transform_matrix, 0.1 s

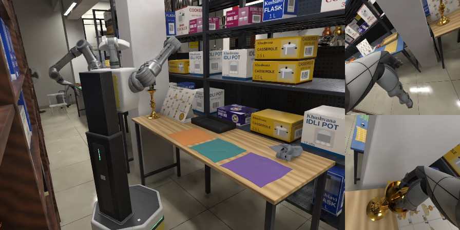R 570 130 276, 0 -1 -100, 89 45 0, 37, tips 14 24 134, 26 77 135, 7 77 136, -11 43 71. L 100 652 270, 0 0 -100, -100 0 0, 104, tips 9 10 133, 25 -112 135, 7 -113 135, -11 -113 131. Base. Camera -986 -1153 597, 79 54 -28, 55 -83 -6
right matrix: -0.448 0.894 0.001 0.570 0.894 0.448 -0.007 0.130 -0.006 -0.002 -1.000 0.276; gripper: 0.037; thumb: 0.014 0.024 0.134; index: 0.026 0.077 0.135; middle: 0.007 0.077 0.136; ring: -0.011 0.043 0.071
left matrix: 0.000 -1.000 -0.002 0.100 -1.000 0.000 -0.003 0.652 0.003 0.002 -1.000 0.270; gripper: 0.104; thumb: 0.009 0.010 0.133; index: 0.025 -0.112 0.135; middle: 0.007 -0.113 0.135; ring: -0.011 -0.113 0.131
base: 0.000 0.000 0.000

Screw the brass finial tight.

right matrix: -0.696 0.718 -0.002 0.571 0.718 0.696 0.001 0.129 0.002 0.000 -1.000 0.276
